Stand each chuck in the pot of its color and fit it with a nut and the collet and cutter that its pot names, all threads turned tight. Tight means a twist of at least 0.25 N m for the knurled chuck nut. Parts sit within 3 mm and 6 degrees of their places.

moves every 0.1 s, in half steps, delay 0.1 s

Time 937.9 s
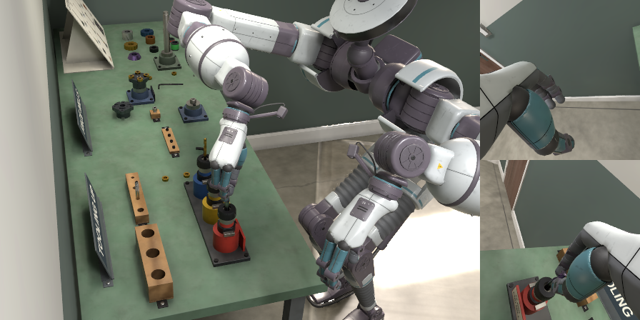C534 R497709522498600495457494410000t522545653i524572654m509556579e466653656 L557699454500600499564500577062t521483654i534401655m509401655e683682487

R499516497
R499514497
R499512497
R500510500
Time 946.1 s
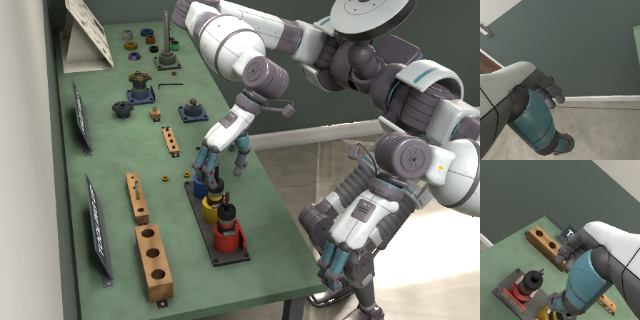C534 R495701532500600499413500451057t520519653i534597655m508596654e471644651 L558699454500600500564500577062t521483654i534401655m509401655e683681487

R477526583502544501500e494492534
R486554550504542501500m501501500e499500504
R495566521504534501500e499516478
R499560504504524501500e497524471
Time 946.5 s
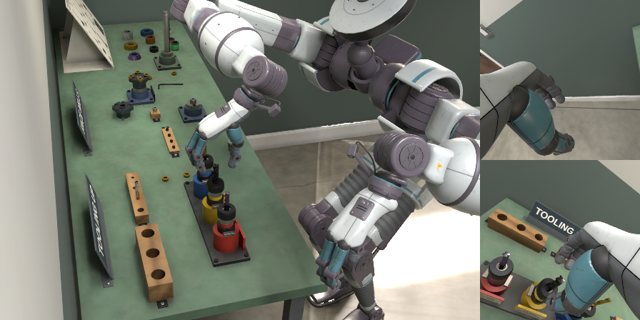C534 R490707548500600499402499481058t521519653i533597655m509597654e469643659 L557699454500600499564501577062t521483654i534401655m509401655e683682487

R500544500503512499500e499518478
R499526502
R499510502
hold
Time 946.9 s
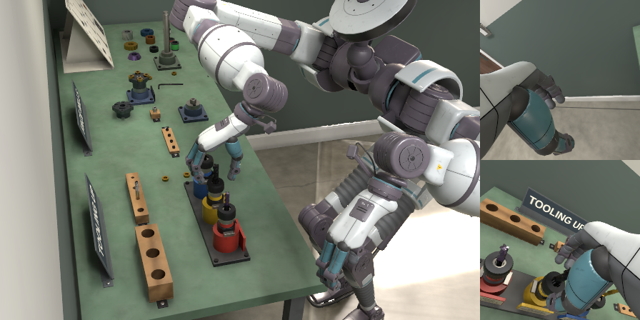C534 R490715548500600500401500488058t521519653i533597655m509597654e469646655 L557699454500600499564500577062t521483654i534401655m509401655e683682487

hold
hold
R499508502t501504500i500497500m500497500
R499514504t501505500i500495500m500495500
